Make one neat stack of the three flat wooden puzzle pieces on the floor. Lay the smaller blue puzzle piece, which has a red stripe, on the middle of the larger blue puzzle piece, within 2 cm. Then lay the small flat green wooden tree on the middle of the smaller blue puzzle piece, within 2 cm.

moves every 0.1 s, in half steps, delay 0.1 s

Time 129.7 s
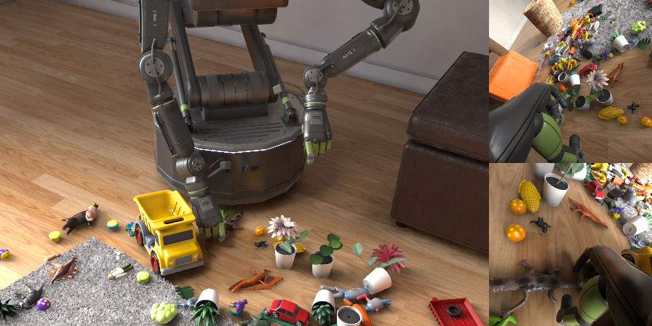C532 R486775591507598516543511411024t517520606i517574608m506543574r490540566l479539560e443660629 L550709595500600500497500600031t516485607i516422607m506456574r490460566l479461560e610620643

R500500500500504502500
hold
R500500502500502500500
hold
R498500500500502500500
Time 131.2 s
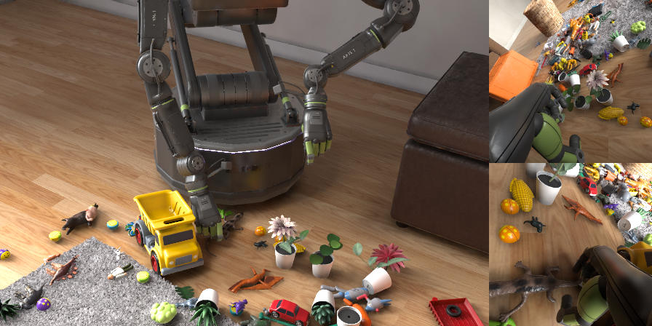C532 R485775591507599515537511408024t517520606i517574608m506543574r490540566l479539560e442660629 L550709595500600500497500600031t516485607i516422607m506456574r490460566l479461560e610620643

hold
R500500502500502500500
hold
R498500500500502500500
hold
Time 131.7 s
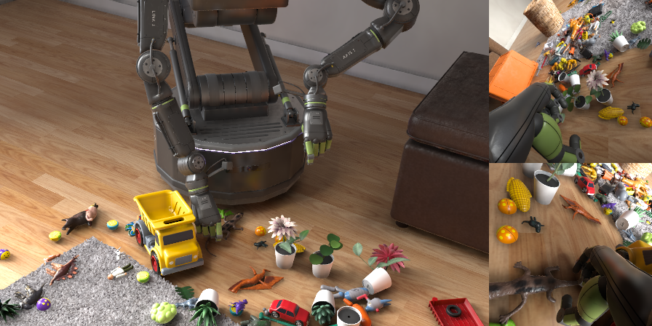C532 R485774591508599513535510407024t517520606i517574608m506543574r490540566l479539560e442660630 L550709595500600500497500600031t516485607i516422607m506456574r490460566l479461560e610620643

R498500500500502500500
hold
R500500500500502500500
R500500500500504502500
hold
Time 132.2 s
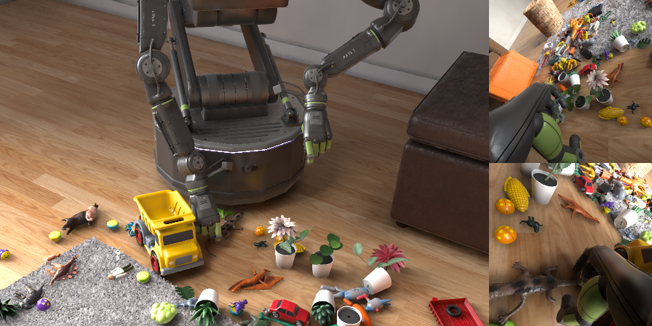C532 R484775590508599513533510406024t517520606i517574608m506543574r490540566l479539560e442660630 L550709595500600500497500600031t516485607i516422607m506456574r490460566l479461560e610620643

R500498500500502500500
R498500500
R496502501500502500500
hold
R498500500500502500500
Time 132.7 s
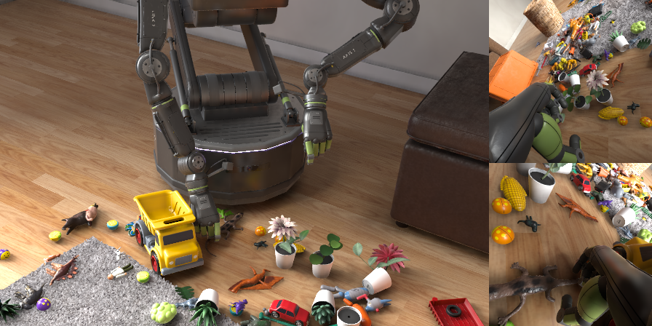C532 R484775591508599513531510406024t517520606i517574608m506543574r490540566l479539560e442660631 L550709595500600500497500600031t516485607i516422607m506456574r490460566l479461560e610620643

R498500500498504500500
R498502500
R500502500500502502500
R500502500
R500504500500502500500
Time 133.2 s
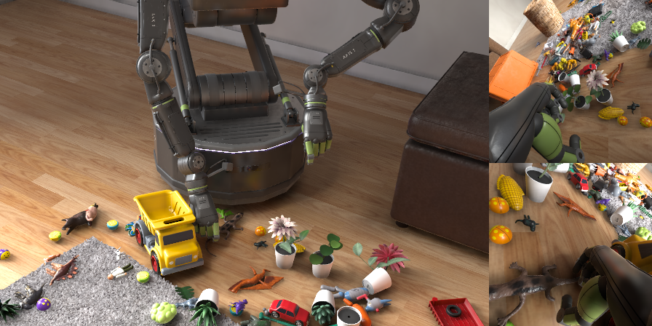C532 R484775591508599512529509405024t517520606i517574608m506543574r490540566l479539560e442660631 L550709595500600500497500600031t516485607i516422607m506456574r490460566l479461560e610620643

R498506502
R500506500
R500508500
R500510500
R498510502
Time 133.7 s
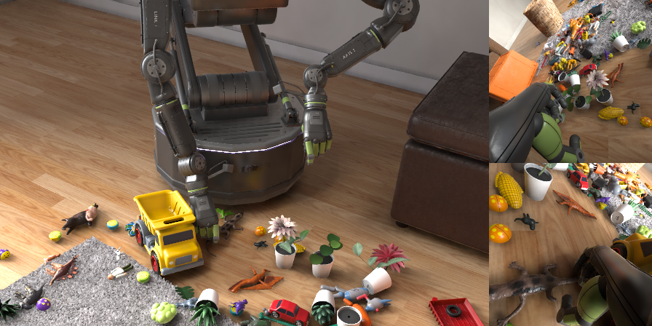C532 R483777591508599511528509405024t517520606i517574608m506543574r490540566l479539560e448661633 L550709595500600500497500600031t516485607i516422607m506456574r490460566l479461560e610620643

R502506500
hold
hold
R498500500
hold
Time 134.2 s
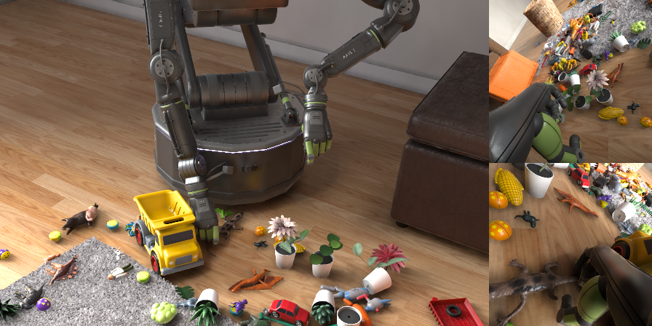C532 R484778591508599511528509405024t517520606i517574608m506543574r490540566l479539560e451661633 L550709595500600500497500600031t516485607i516422607m506456574r490460566l479461560e610620643

hold
Rt500504500i500495500
hold
R500502500i500495500
Rt501503500i501495500
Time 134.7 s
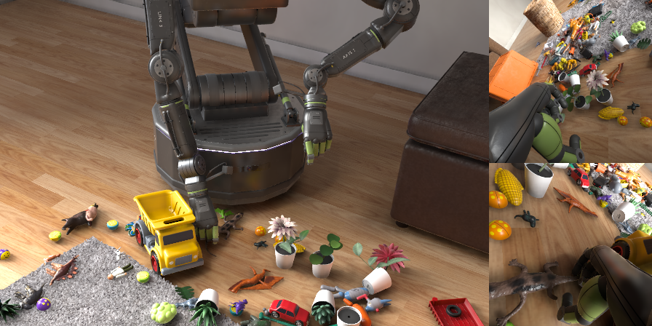C532 R483778591508599511528509405018t517523606i517569608m506543574r490540566l479539560e451661633 L550709595500600500497500600031t516485607i516422607m506456574r490460566l479461560e610620643

Ri501495500
Rt501502500i501495500
Rt500503500i500495500
Rt500503500i500495500
Rt500504500i500495500
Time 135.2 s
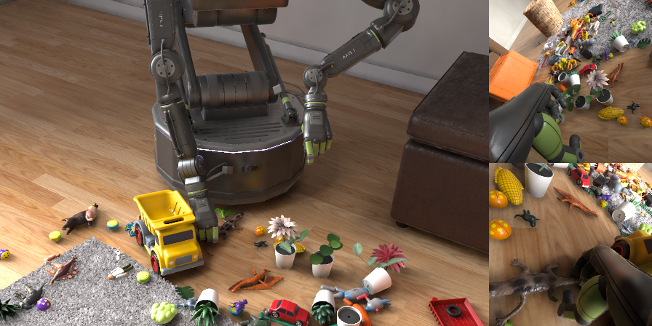C532 R483778591508599511528509405010t518528606i518562608m506543574r490540566l479539560e451661633 L550709595500600500497500600031t516485607i516422607m506456574r490460566l479461560e610620643

Rt500504500i501495500
Rt500504500i501494500
Rt500504500i501494500
Rt500504500i500494500
Rt500500499i500498498
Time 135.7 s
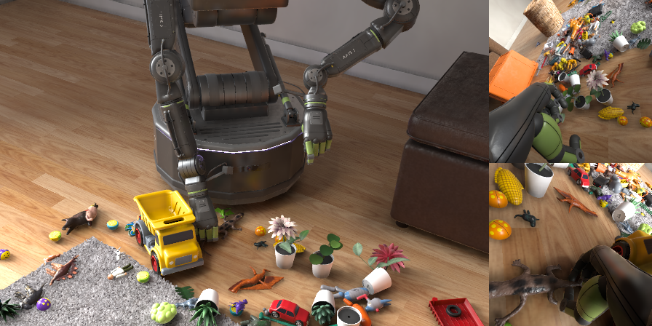C532 R483778591508599511528509405002t517533607i519555609m506543574r490540566l479539560e451661633 L550709595500600500497500600031t516485607i516422607m506456574r490460566l479461560e610620643

Rt501502498i501497497m500500498r500500498l500500498
Rt501503497i501496496m501500497r500500497
Ri501497498m501500497r500500497l501500497
Rt500504499i500495499m500500497r500500497
Rm500500497r500500497l501501497
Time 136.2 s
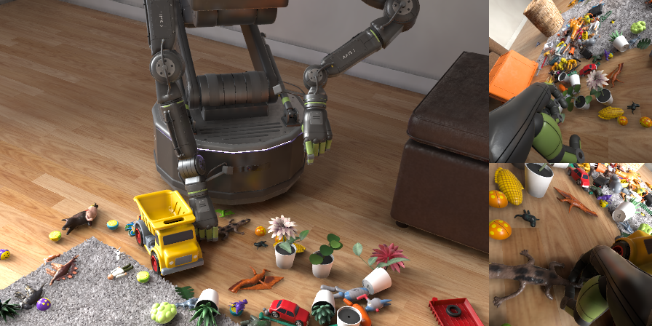C532 R483778591508599511528509405000t518534605i519554608m507543570r490540562l479539557e451661633 L550709595500600500497500600031t516485607i516422607m506456574r490460566l479461560e610620643

Ri501495498m500500497r500500497
Rt500505498i501494497m500500497r500500497l500500498
Rm500500497r500501497l500500498
hold
Rt500504498m500501497r500501498l500501498
